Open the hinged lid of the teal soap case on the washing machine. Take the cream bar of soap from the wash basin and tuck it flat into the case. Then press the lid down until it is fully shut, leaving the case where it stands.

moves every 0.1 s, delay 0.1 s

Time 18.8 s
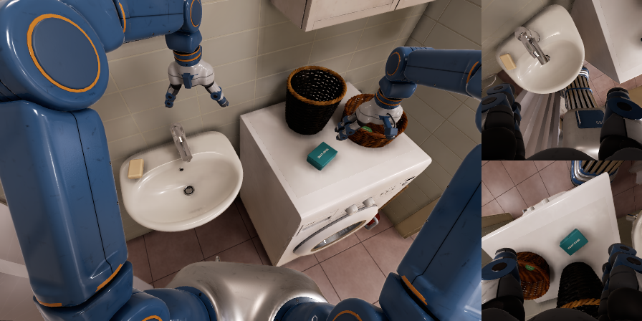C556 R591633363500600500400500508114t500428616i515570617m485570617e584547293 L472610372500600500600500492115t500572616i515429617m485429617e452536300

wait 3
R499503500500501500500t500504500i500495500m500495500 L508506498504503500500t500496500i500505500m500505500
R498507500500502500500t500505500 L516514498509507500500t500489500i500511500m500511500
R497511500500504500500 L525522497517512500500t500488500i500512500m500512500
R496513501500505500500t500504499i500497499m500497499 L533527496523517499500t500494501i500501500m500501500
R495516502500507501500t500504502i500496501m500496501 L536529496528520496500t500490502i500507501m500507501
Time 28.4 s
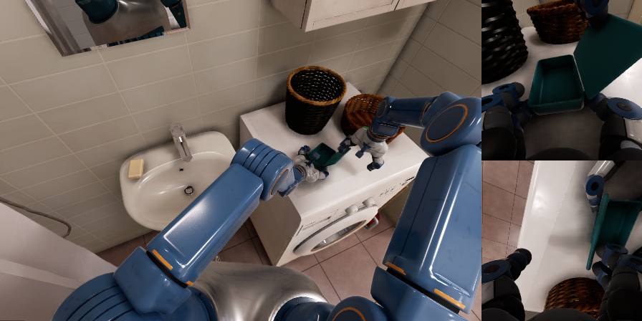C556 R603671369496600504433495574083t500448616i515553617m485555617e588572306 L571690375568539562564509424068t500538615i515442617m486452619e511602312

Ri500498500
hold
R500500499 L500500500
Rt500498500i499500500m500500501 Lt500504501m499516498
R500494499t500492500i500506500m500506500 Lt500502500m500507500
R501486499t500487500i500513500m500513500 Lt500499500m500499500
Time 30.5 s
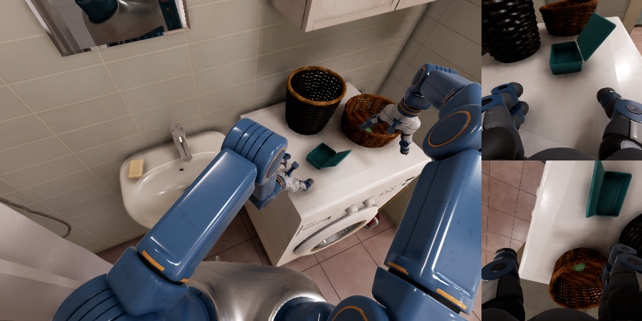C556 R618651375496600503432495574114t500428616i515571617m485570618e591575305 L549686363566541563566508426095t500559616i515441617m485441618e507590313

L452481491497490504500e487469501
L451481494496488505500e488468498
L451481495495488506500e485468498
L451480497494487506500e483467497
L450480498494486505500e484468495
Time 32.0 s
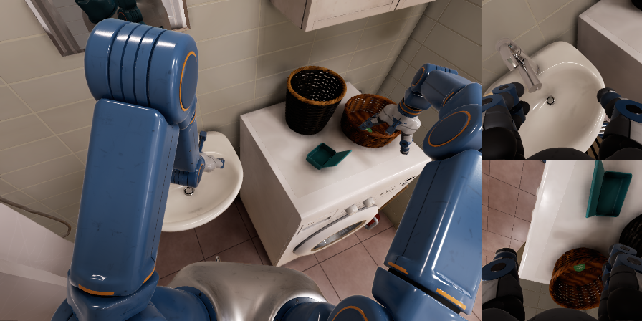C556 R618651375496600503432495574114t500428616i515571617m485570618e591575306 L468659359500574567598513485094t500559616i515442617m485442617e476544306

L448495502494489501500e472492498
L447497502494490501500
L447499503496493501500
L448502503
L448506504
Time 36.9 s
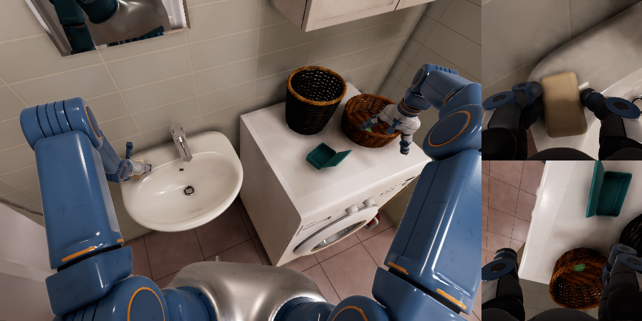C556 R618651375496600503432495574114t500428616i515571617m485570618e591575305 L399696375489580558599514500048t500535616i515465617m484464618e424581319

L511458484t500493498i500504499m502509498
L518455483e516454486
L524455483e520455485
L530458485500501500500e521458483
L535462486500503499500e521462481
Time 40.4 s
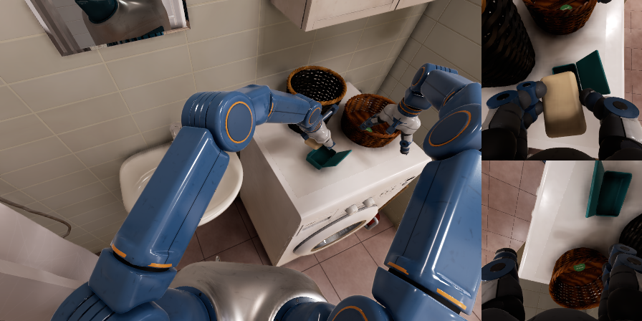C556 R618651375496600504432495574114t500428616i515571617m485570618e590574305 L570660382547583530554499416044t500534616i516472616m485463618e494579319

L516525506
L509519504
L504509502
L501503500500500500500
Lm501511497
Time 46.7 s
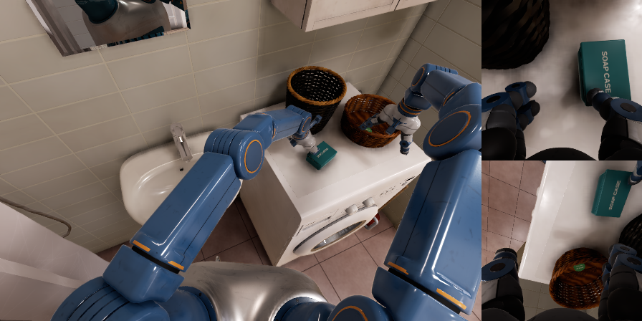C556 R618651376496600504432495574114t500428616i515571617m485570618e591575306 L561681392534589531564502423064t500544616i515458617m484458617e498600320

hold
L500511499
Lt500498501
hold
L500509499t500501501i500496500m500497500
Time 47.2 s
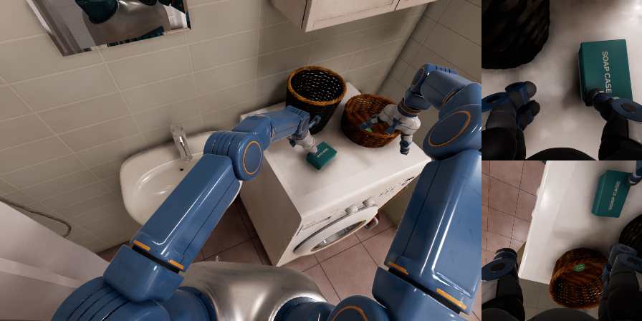C556 R618651376497600504432495574114t500428616i515571617m485570618e591575306 L561681392536589530564500423064t500545615i515458617m484458617e498602320

L499500499t500508501i500491500m500491500
L499489498t500512501i500489500m500490500
L499472494t500513500
L497457490t500506500
L495454483t500501499
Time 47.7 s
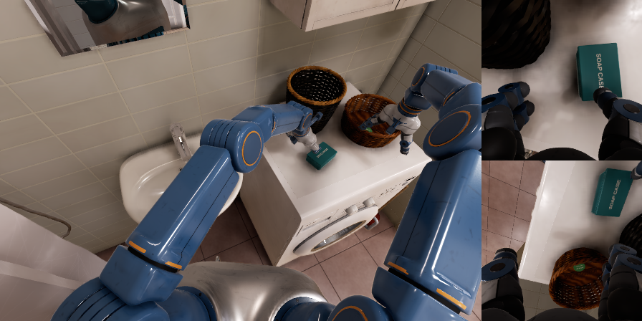C556 R618651375496600503432495574114t500428616i515571617m485570618e590575305 L560673390534589531564502423084t500555616i515448618m484449617e497594320

L494460479
L494470480
L495480484
L497489490
hold
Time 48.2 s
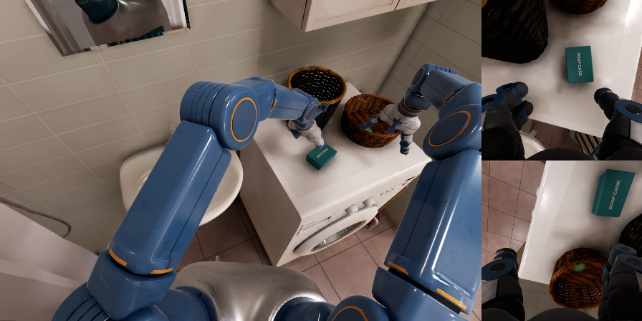C556 R618651375496600503432495574114t500428616i515571617m485570618e591575305 L557657381534589531564503423085t500555616i515447617m484448617e493569316

hold
hold
hold
hold
hold
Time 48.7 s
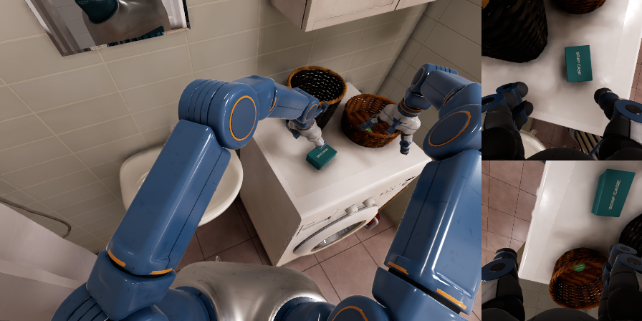C556 R618651375496600503432495574114t500428616i515571617m485570618e591575305 L557656380533589531564503423085t500555616i515447617m484448617e493568315

hold
hold
hold
hold
hold
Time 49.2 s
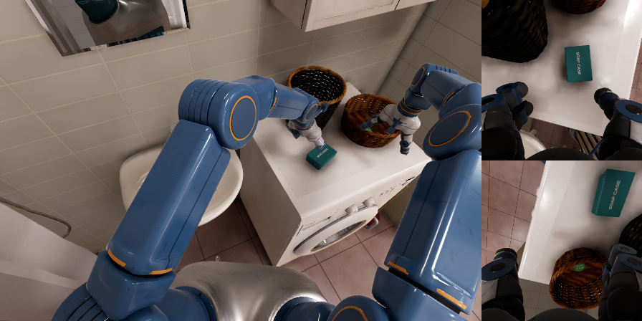C556 R618651375496600503432495574114t500428616i515571617m485570618e591575305 L557656380533589531564503423085t500555616i515447617m484448617e493568315

done
